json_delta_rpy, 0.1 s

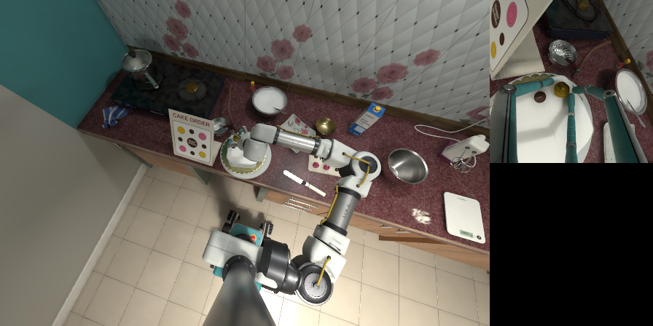R 543 188 151, 53 41 -74, 69 -72 9, 30, tips 0 -48 199, 7 4 199, -7 4 200. Base. Camera 115 14 958, 34 12 -93, 32 -95 0

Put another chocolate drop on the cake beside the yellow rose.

{}
